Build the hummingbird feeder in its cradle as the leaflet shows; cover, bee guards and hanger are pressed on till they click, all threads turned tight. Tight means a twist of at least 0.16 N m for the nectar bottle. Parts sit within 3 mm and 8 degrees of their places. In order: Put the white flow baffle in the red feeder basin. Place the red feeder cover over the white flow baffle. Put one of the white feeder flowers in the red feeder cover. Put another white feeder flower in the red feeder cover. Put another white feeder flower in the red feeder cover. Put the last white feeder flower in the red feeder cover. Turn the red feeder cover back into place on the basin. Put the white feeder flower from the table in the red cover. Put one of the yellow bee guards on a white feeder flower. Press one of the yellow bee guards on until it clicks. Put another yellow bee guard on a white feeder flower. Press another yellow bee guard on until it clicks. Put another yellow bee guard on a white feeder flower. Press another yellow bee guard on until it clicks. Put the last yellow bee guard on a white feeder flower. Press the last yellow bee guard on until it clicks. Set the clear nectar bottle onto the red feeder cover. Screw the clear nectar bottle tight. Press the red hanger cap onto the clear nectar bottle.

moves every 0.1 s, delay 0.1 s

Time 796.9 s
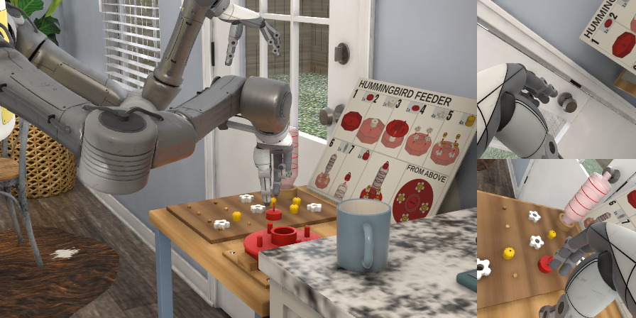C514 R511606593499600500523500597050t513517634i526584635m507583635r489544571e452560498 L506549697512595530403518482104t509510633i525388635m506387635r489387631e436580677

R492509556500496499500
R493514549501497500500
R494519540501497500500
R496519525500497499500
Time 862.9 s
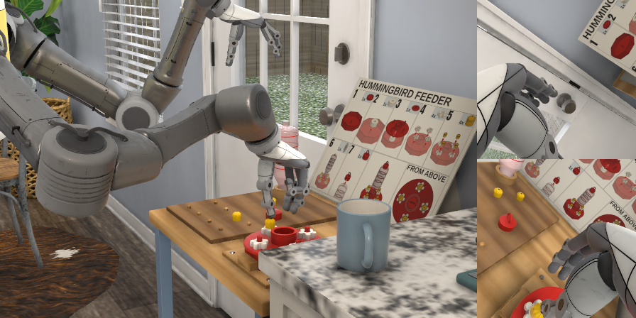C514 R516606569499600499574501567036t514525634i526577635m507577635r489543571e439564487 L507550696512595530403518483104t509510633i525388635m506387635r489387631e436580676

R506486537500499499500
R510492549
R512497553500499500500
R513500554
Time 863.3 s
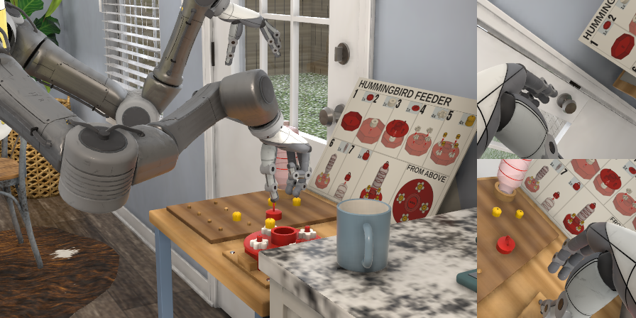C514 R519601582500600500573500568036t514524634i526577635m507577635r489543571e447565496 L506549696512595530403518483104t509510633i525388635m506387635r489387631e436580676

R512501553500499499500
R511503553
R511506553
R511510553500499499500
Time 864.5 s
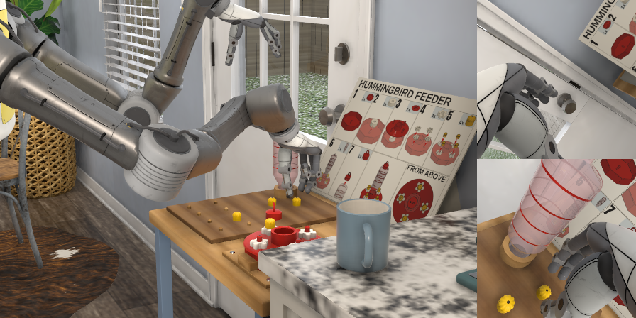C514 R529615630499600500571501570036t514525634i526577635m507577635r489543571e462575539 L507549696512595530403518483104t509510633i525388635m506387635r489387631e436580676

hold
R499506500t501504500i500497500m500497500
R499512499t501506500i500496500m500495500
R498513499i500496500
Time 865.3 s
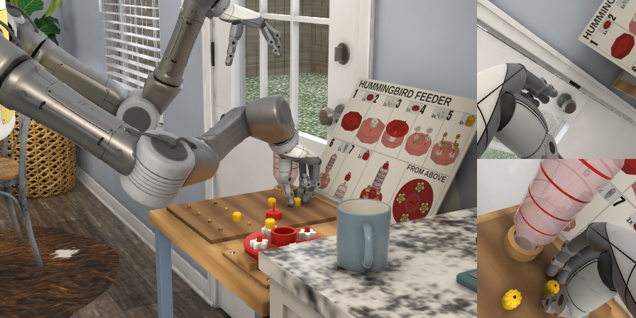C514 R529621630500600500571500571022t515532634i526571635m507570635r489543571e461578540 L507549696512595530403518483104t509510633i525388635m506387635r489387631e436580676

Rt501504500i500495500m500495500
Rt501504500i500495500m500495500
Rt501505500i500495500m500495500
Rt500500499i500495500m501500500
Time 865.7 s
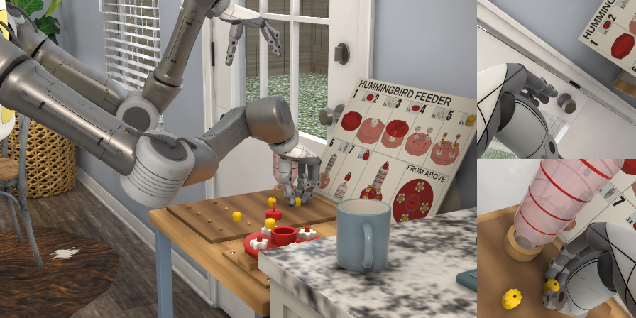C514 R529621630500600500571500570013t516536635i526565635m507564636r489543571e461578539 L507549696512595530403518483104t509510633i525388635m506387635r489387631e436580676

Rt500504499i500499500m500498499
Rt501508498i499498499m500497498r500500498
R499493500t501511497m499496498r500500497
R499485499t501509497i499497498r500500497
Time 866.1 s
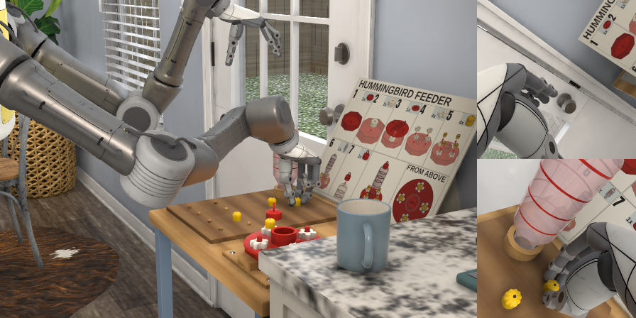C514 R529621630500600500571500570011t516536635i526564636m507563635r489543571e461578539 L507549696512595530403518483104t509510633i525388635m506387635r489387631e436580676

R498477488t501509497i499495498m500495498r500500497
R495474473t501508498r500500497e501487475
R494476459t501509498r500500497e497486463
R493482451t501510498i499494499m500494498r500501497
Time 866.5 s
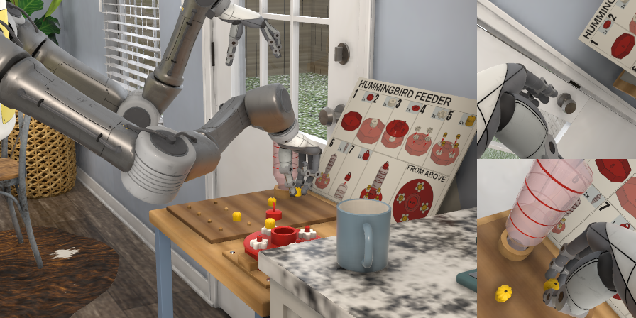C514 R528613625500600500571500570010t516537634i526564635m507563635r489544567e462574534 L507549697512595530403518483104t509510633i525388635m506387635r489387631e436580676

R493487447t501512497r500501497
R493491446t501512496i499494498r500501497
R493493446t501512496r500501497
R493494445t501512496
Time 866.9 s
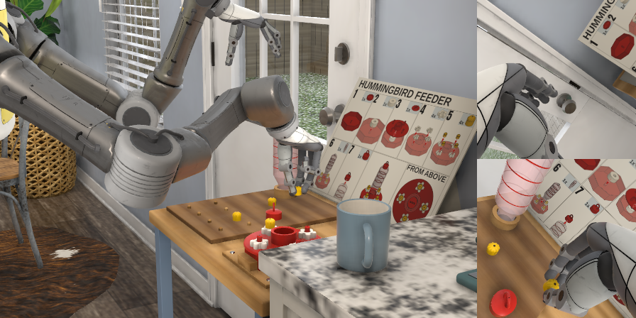C514 R527607604500600500571500570010t516537634i526564636m507563636r489545563e457570515 L507549696512595530403518483104t509510633i525388635m506387635r489387631e436580676

R493495446t501511496r500501498
R493497446t501511497r500501499
R493497446t501511497r500501499
R493497446t501511497m499494497
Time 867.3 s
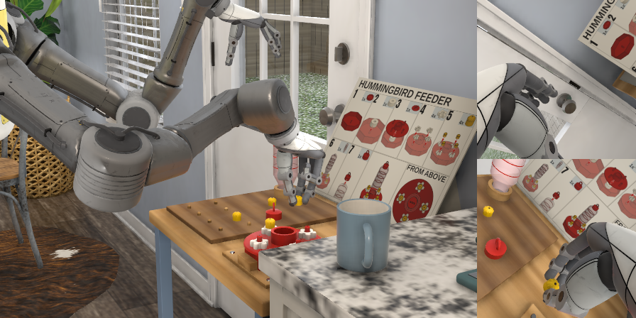C514 R525605580500600500571500571010t516537634i526564635m507563636r489546560e448565498 L507549696512595530403518483104t509510633i525388635m506387635r489387631e436580676

R493498446t501512496
R493499447t501512496
R493498451t501512496
R494498458t501511497
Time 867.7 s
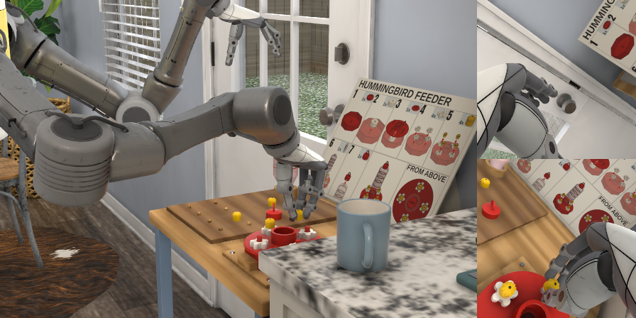C514 R523605558500600500571500571009t516538634i526564635m506562635r489546560e438558483 L507549696512595530403518483104t509510633i525388635m506387635r489387631e436580676

R495499468t501511497
R497499478t501511497
R498499490t501511497m500495498
Rt501511496
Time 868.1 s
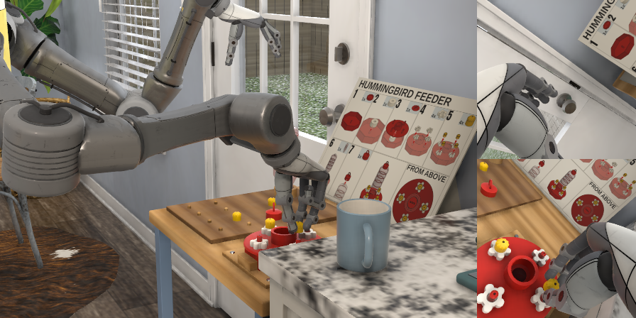C514 R522605543500600500571500571009t516537634i526564635m506562635r489546560e431553477 L507549696512595530403518483104t509510633i525388635m506387635r489387631e436580676

Rt501511496
Rt500511496
Rt500511497
Rt500511497
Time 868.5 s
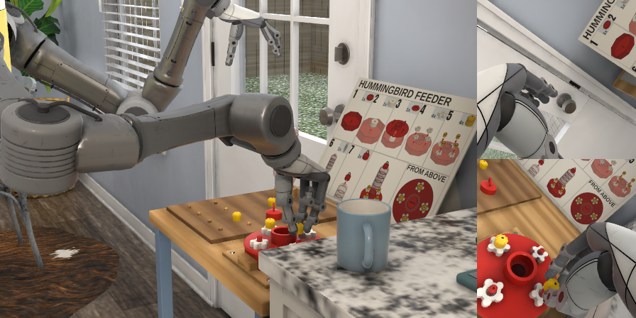C514 R522605542500600500571500571009t516538634i526564635m506562635r489546560e431553476 L507549696512595530403518483104t509510633i525388635m506387635r489387631e436580676

Rt500511497
Rt500511497
Rt500511497
Rt500511497
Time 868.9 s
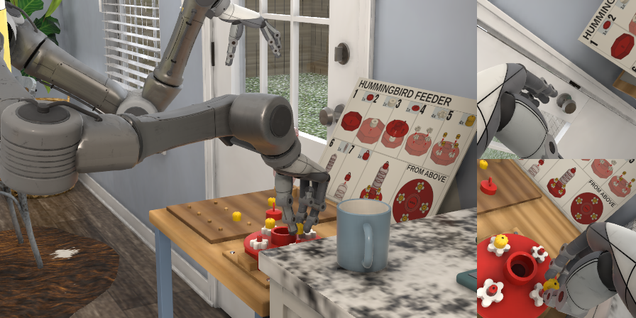C514 R522605542500600500571500571009t516537634i526564635m506562635r489546560e431553476 L507549696512595530403518483104t509510633i525388635m506387635r489387631e436580676

Rt500511497
Rt500511497
R499500501t500511497
R499505501500499499500t500511496
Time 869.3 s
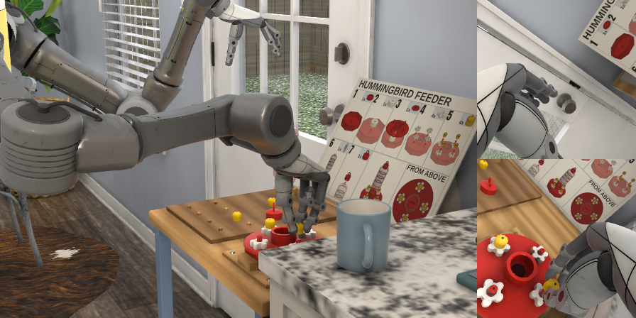C514 R522605542500600500571500571009t516537634i526564635m506562635r489546560e431553476 L507549696512595530403518483104t509510633i525388635m506387635r489387631e436580676

R499509500t500511496
R499508500t500511496
R499504500t500511497
R498503501t500511497
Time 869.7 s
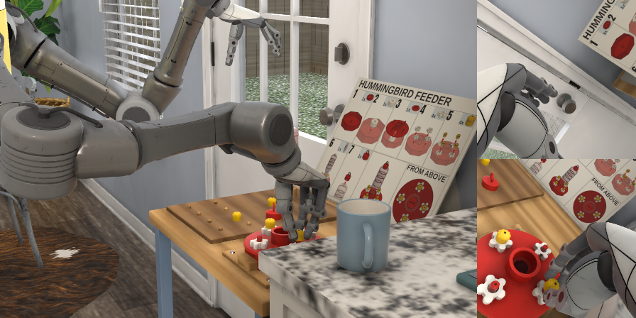C514 R522608542500600500570500571009t516537634i526564635m506562635r489546560e430554477 L507549696512595530403518483104t509510633i525388635m506387635r489387631e436580676

R498503501t500511497
R499503501t500511497i499494498
R499503501t500511497
Rt500511497
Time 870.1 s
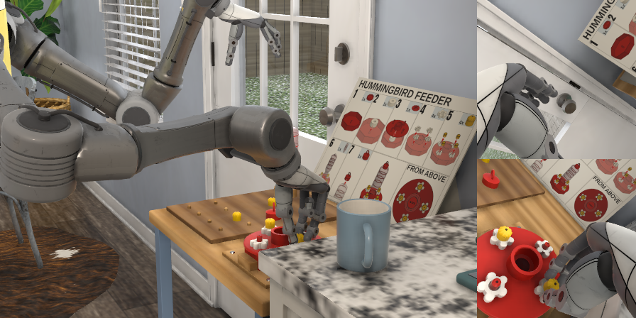C514 R522610542500600500570500571009t516537634i526564635m506562635r489546560e430555477 L507549696512595530403518483104t509510633i525388635m506387635r489387631e436580676

Rt500511496
Rt500512496
Rt500511496
Rt500507498i499496499m500497499
R499498501t500501500i500499500m500499500
Rt500499500i500501500m500501500
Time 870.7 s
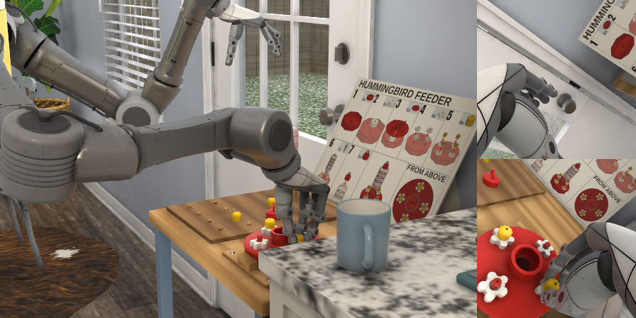C514 R522610542500600500570500571010t516537634i526564635m506562635r489546560e430556477 L507549696512595530403518483104t509510633i525388635m506387635r489387631e436580676

hold
Rt500499500i500501500m500501500
Ri500502500m500501500
Rt499496500i500504500m500505500
R498498501t499493500i500508500m500510500r500498504
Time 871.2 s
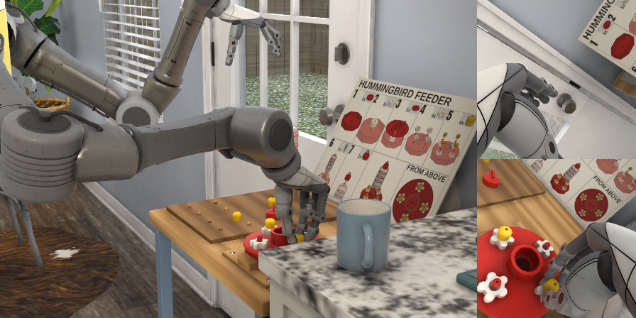C514 R522610542500600500570500571014t516535634i526565635m506564635r489546560e430556477 L507549696512595530403518483104t509510633i525388635m506387635r489387631e436580676

R498495501t498490500i500510500m500512500r500497507
R499491500t499493500r500498508
R500488501r500499506
R502487504i499501500r500500504
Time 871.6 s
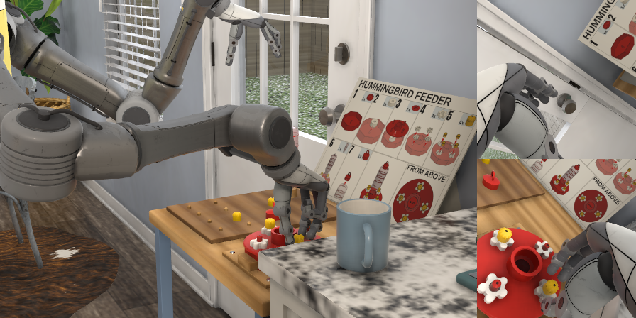C514 R522609542500600500570500571033t514526634i526575635m506576635r489544566e430555477 L507549696512595530403518483104t509510633i525388635m506387635r489387631e436580676

R506488508r500500503
R510492512
R511497514
R507501511
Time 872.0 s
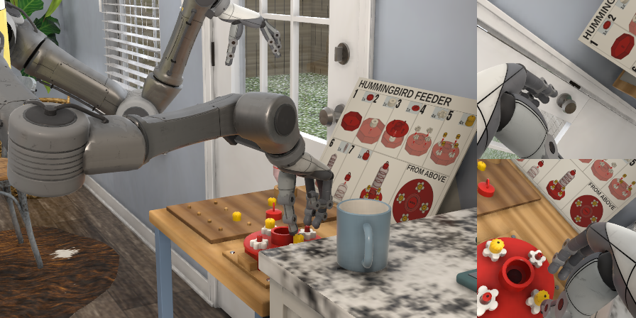C514 R524605545500600500570500571036t514525634i525576635m506577635r489544571e433554479 L507549696512595530403518483104t509510633i525388635m506387635r489387631e436580676

R503504505
R500506501
R499507500
R498509500
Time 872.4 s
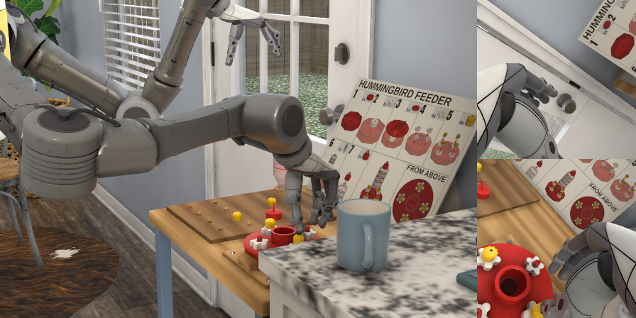C514 R527606548500600500570500571036t514525634i525576635m506577635r489544571e436556481 L507549696512595530403518483104t509510633i525388635m506387635r489387631e436580676

R499512500
R499513499
R499513499
hold
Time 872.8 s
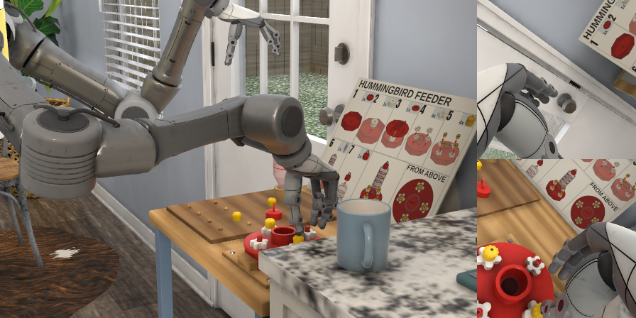C514 R527606548500600499570500571036t514524634i525576635m506577635r489544571e436557482 L506549696513595530403518483104t509510633i525388635m506387635r489387631e436580676

hold
R499507499
R498501499e499497498
R498493500
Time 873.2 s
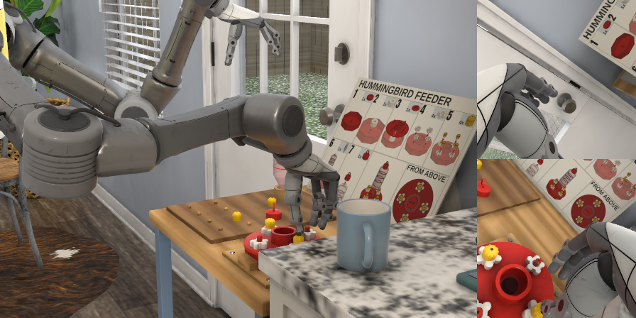C514 R527606548499600499570501571036t514525634i525576635m506577635r489544571e437556482 L506549696513595530403518483104t509510633i525388635m506387635r489387631e436580676

R498487504501501499500
R496484521501505499500
R493486538500508499500
R493492549500509499500
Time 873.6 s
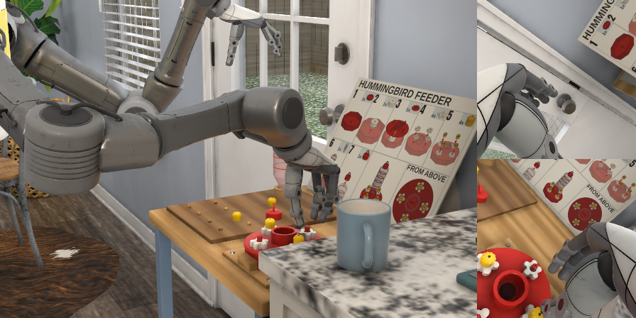C514 R527603550500600500572500569036t514525634i525576635m506577635r489544571e437555482 L507549696512595530403518483104t509510633i525388635m506387635r489387631e436580676

R493496553500509500500
R493499555500509500500
R493500554500509500500
R493500554500509500500
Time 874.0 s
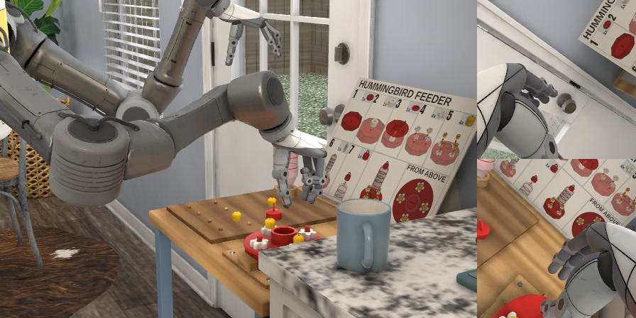C514 R523601571500600500581500559036t514525634i525576635m506577635r489544571e444562491 L507549696512595530403518483104t509510633i525388635m506387635r489387631e436580676

R493501554500509499500
R492502555500510499500
R492504554500509500500
R493505554500509500500
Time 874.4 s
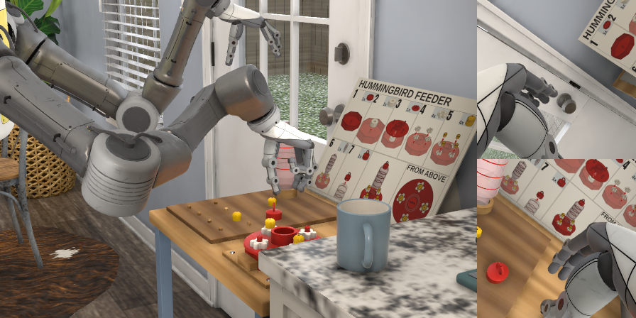C514 R520602594500600500589500547036t514525634i525576635m506577635r489544571e452571508 L507549696512595530403518483104t509510633i525388635m506387635r489387631e436580676

R494506553500509499500
R493510552500509499500
R493514551499509500500
R493518544499510500500e506511545
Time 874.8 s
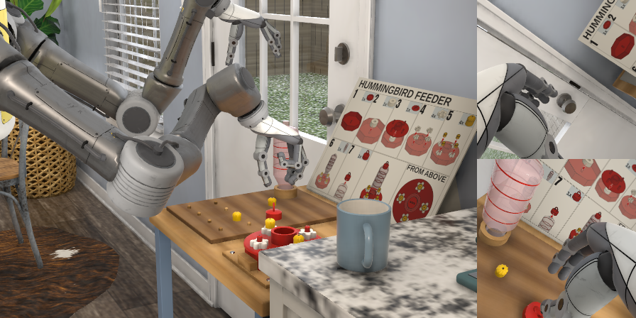C514 R517605616500600500594500534036t514525634i525576635m506577635r489544571e458578528 L507549696512595530403518483104t509510633i525388635m506387635r489387631e436580676

R495520533500509499500
R497519519500507499500
R498515508500505500500
R498509502500503500500
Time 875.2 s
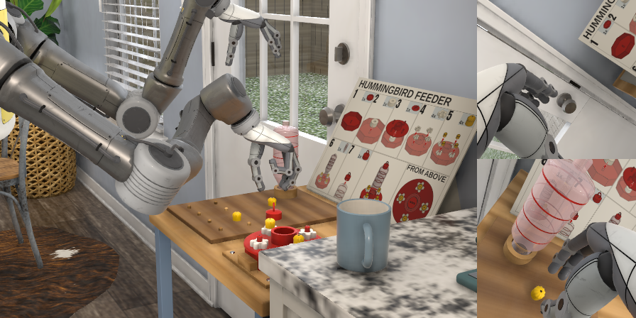C514 R515613630500600500598500522036t514525634i525576635m506577635r489544571e458583543 L507549697512595530403518483104t509510633i525388635m506387635r489387631e436580676

hold
hold
R499499500
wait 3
R499499499
hold
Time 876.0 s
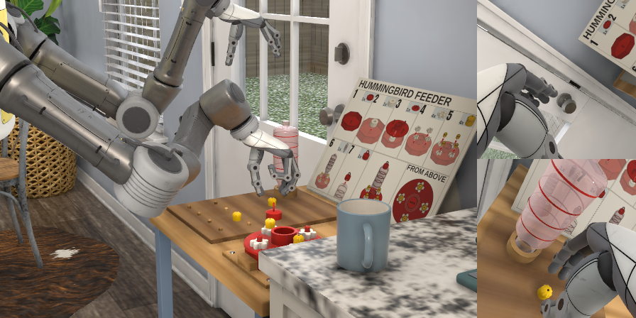C514 R515615631500600500598500520036t514525634i525576635m506577635r489544571e458584545 L507549696512595530403518483104t509510633i525388635m506387635r489387631e436580676

hold
hold
R499506500t501504500i500497500m500497500
R499513500t501505500i500495500m500495500
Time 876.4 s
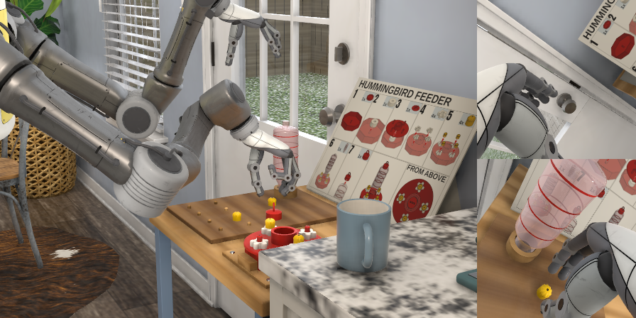C514 R515616630500600500598500520036t514525634i525576635m506577635r489544571e457584545 L507549696512595530403518483104t509510633i525388635m506387635r489387631e436580676

R499514500t501505500
R499509500t501504500i500495500m501495500
Rt501504500i500495500m501495500
Rt501504500i500495500m500495500
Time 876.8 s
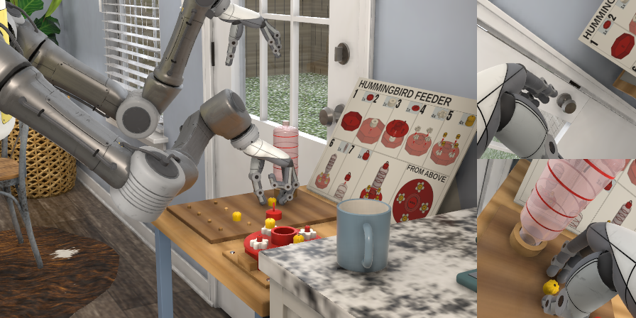C514 R515621630500600500598500519024t515531634i525570635m507571635r489544571e456586545 L507549696512595530403518483104t509510633i525388635m506387635r489387631e436580676

Rt501504500i500495500m500495500
Rt501504500i500495500m500495500
Rt501504500i500495500m500495500
Rt501504500i500495500m500495500
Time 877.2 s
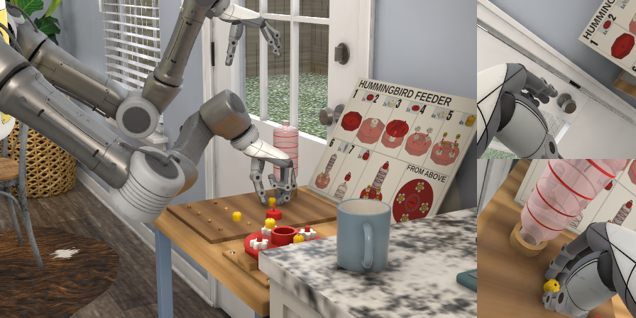C514 R515621630500600500598500520013t516535634i525564636m507565636r489544571e456586545 L507549696512595530403518483104t509510633i525388635m506387635r489387631e436580676

Rt500502499i500499499m500499499
Rt501506498i499498499m500498498r500500499
R499499500t501511496i499496498m499496497r500500497
R499493500t501512496i499495498m499495498
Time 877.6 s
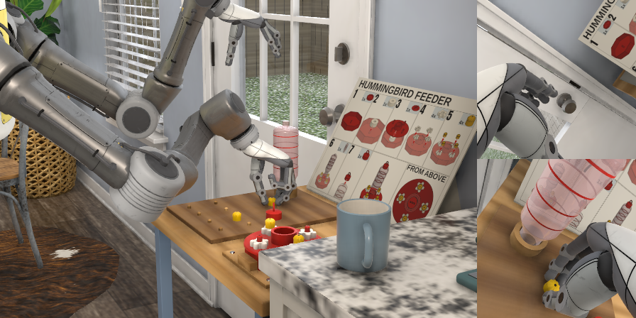C514 R515621630500600500598500520012t516536634i525563635m507564635r489544571e456586545 L507549696512595530403518483104t509510633i525388635m506387635r489387631e436580676

R499485498501498500500t501511497i499494498r500500497
R501477488501492500500t500510497r500500497
R503472475500486499500t500509497r500500497
R505475462500483500500t500509497r500500497e503478455
